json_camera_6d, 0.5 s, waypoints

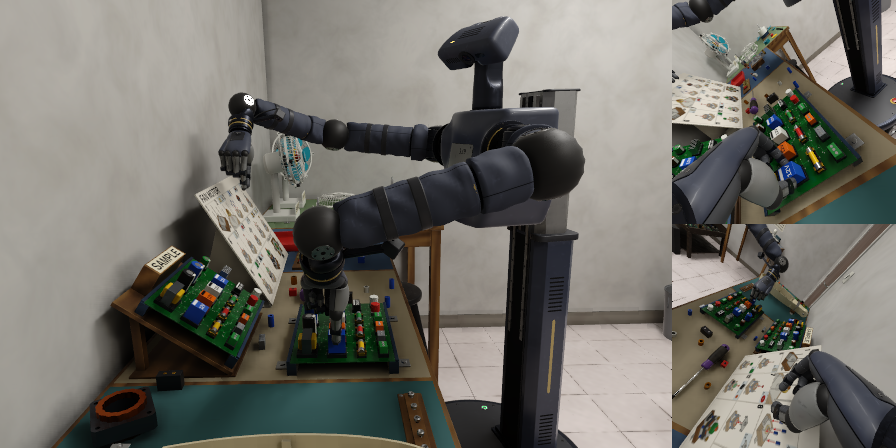R -230 -102 1148, 3 98 21, -2 21 -98, 8, tips 15 31 124, 15 63 126, 7 44 74, -10 40 66, -21 39 59. L 1 180 754, 3 98 21, -2 21 -98, 7, tips 15 -31 124, 16 -60 125, 6 -45 64, -10 -43 56, -22 -42 51. Base. Camera 401, -3 -98 -21
{"right": {"position": [-0.230, -0.102, 1.148], "rotation": [0.999, -0.030, -0.025, -0.018, 0.214, -0.977], "gripper": 0.008, "thumb": [0.015, 0.031, 0.124], "index": [0.015, 0.063, 0.126], "middle": [0.007, 0.044, 0.074], "ring": [-0.010, 0.040, 0.066], "little": [-0.021, 0.039, 0.059]}, "left": {"position": [0.001, 0.180, 0.754], "rotation": [0.999, -0.024, -0.024, -0.018, 0.214, -0.977], "gripper": 0.007, "thumb": [0.015, -0.031, 0.124], "index": [0.016, -0.060, 0.125], "middle": [0.006, -0.045, 0.064], "ring": [-0.010, -0.043, 0.056], "little": [-0.022, -0.042, 0.051]}, "base": [0.000, 0.000, 0.000]}

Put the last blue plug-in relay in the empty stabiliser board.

{"right": {"position": [-0.230, -0.102, 1.148], "rotation": [0.999, -0.030, -0.025, -0.018, 0.214, -0.977], "gripper": 0.008, "thumb": [0.015, 0.031, 0.124], "index": [0.015, 0.063, 0.126], "middle": [0.007, 0.044, 0.074], "ring": [-0.010, 0.041, 0.066], "little": [-0.021, 0.039, 0.060]}, "left": {"position": [0.002, 0.204, 0.757], "rotation": [0.999, -0.033, 0.034, 0.040, 0.204, -0.978], "gripper": 0.000, "thumb": [0.020, -0.064, 0.109], "index": [0.022, -0.028, 0.108], "middle": [0.007, -0.044, 0.064], "ring": [-0.010, -0.042, 0.057], "little": [-0.021, -0.041, 0.051]}, "base": [0.000, 0.000, -0.001]}
